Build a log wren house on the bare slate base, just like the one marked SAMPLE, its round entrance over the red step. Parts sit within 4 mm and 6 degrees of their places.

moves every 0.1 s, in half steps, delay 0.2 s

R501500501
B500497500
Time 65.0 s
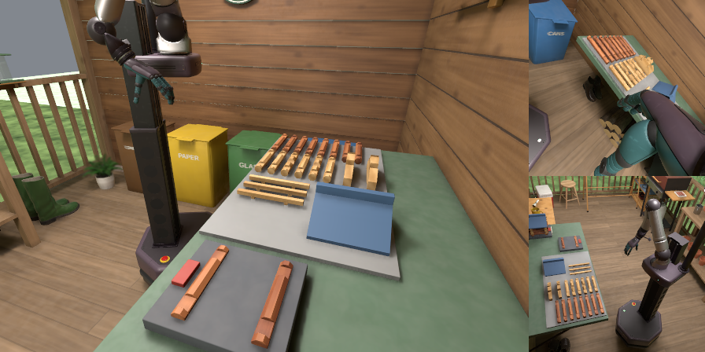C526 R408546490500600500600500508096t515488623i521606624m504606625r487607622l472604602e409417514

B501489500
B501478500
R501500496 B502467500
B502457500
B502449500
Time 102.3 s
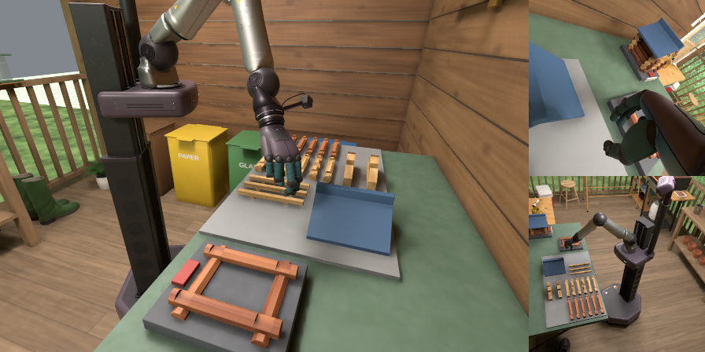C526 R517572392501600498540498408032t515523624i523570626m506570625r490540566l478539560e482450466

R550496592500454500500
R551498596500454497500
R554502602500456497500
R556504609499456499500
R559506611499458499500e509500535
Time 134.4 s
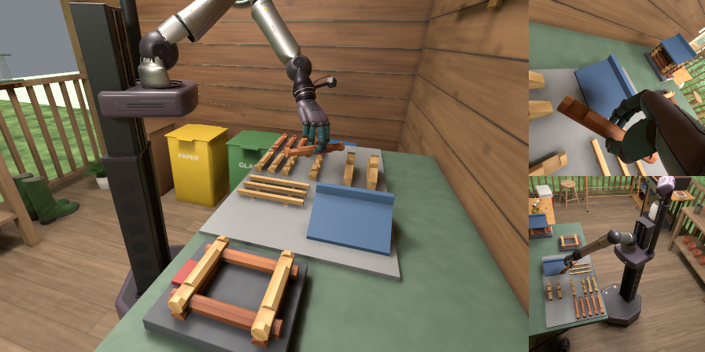C526 R538568435500600500528500404021t514528624i523563625m506564625r490542556l478542551e486456511

R440494375499534501500
R440496375500530500500
R437496375500528500500
R439498376500528500500
R439500376500526500500
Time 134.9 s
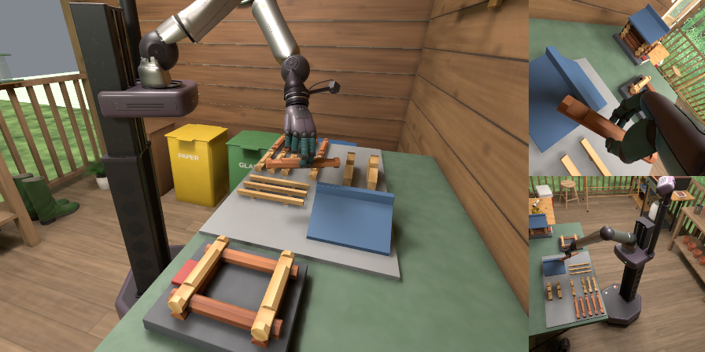C526 R525567408500600500503500400021t514528624i523563625m506564625r490542556l478542551e491458494

R439502376500524500500
R439502376499522499500
R439504376499520499500
R440506378499518499500
R440508378500516500500
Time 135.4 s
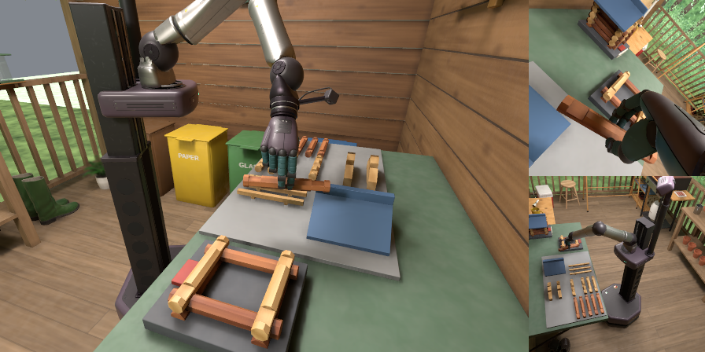C526 R512568380500600500485500401021t514528624i523563625m506564625r490542556l478542551e493461474

R439510376499514501500
R439512376499514501500
R440514378499512499500
R440518380499510499500
R440522380499508499500
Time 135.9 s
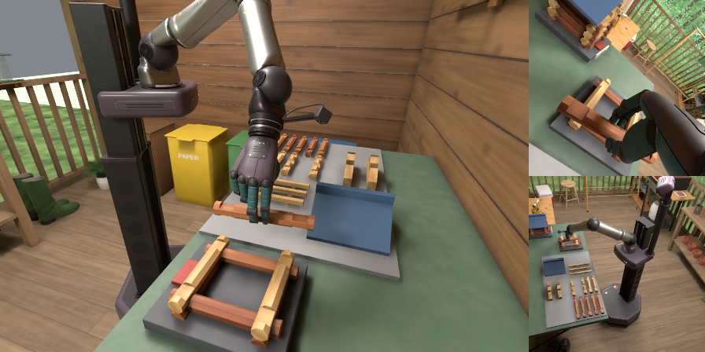C526 R499571352499600500474500404021t514528624i523563625m506564625r490542556l478542551e489469451

R441530386499506499500
R445536393499506499500
R457540419
R471540448
R486526474
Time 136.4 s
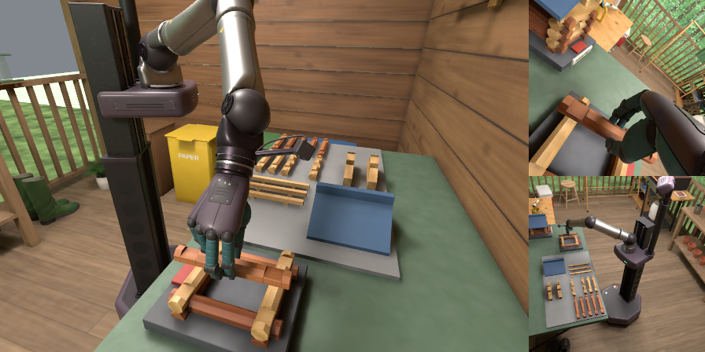C526 R487578328500600501469500405021t514528624i523563625m506564625r490542556l478542551e481481430

R494512492
hold
hold
hold
hold
